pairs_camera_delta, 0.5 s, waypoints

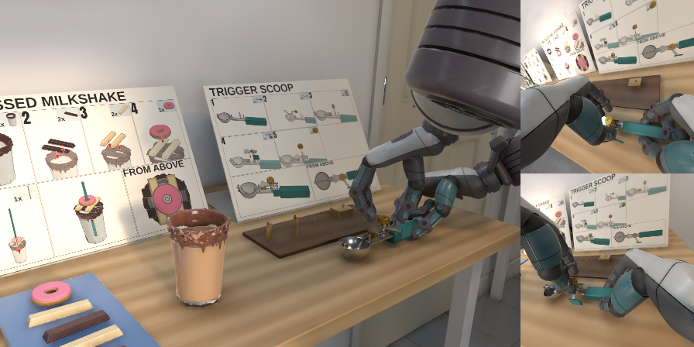R 292 106 975, -59 79 -18, -58 -25 78, 9, tips 24 36 153, 25 77 155, 9 55 78. L 234 69 910, -3 96 29, 96 10 -26, 35, tips 22 -31 153, 33 -86 155, 9 -85 155. Camera 396, 2 -96 -29

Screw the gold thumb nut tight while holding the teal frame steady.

R: position x=+0 y=+8 z=+2 rotation rx=-0.1 ry=+0.1 rz=-0.5 grip=-9 thumb thumb_x=-3 thumb_y=+12 thumb_z=-3 index index_x=+1 index_y=-13 index_z=-4 middle middle_x=+0 middle_y=-1 middle_z=+1 | L: position x=-1 y=+6 z=+3 rotation rx=+0.0 ry=+0.0 rz=-0.1 grip=-9 thumb thumb_x=+0 thumb_y=-3 thumb_z=+0 index index_x=+0 index_y=+5 index_z=+0 middle middle_x=+0 middle_y=+3 middle_z=+0
